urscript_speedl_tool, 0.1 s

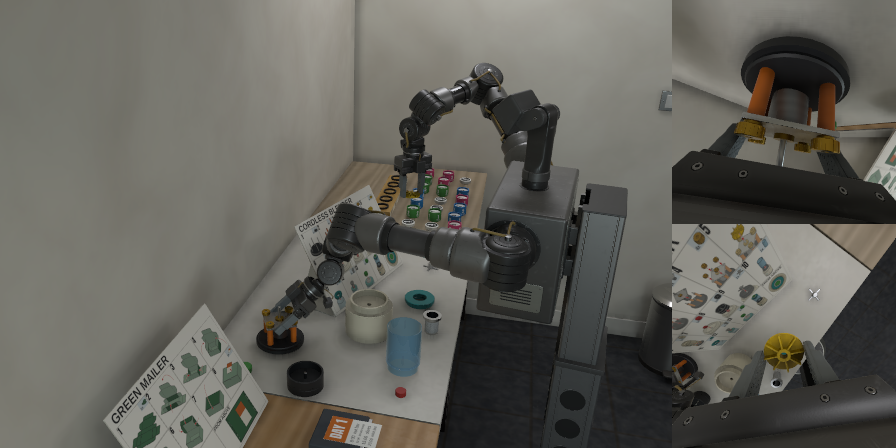R 237 770 1925, 0 100 0, 89 0 46, 53. L -166 1020 1574, -73 65 -19, 25 0 -97, 84. Base. Camera 1092, 0 42 91, 100 0 0

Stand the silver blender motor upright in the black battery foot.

speedl(in_tool([0.000, 0.000, 0.000, 0.00, 0.00, 0.00]), a=5) # right
rq_move(144) # right
speedl(in_tool([0.016, 0.000, 0.014, 0.00, -0.03, 0.01]), a=5) # left
rq_move(15) # left
set_base([0.000, 0.000, 0.00])
